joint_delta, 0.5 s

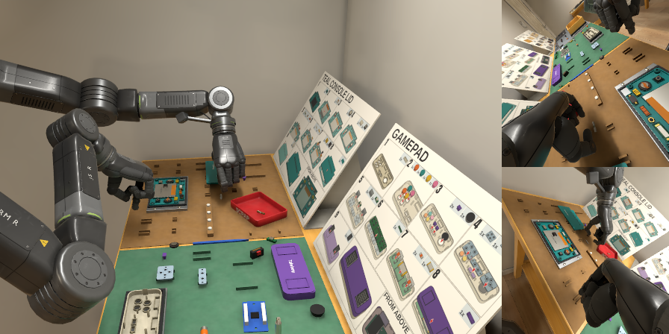R joints 40 15 -64 125 13 -105 59, 356 11 65, 0 0 -100, 98 22 0, 0, tips 21 44 80, 17 47 124, 6 43 74, -10 40 66, -22 38 60. L joints 66 8 -43 33 79 -87 -86, 581 90 26, 0 0 -100, 18 98 0, 13, tips 17 -27 106, 17 -67 108, 6 -43 74, -10 -40 66, -21 -39 60. Torso joints 332. Base. Camera 279 -889 538, 33 85 -41, 93 -36 -1

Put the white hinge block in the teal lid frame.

Rt501501500i500500500m500500500r500500500l500500500 L511486497460500495464501t500500500i500499500m500500500r500500499l500500500 B500500500
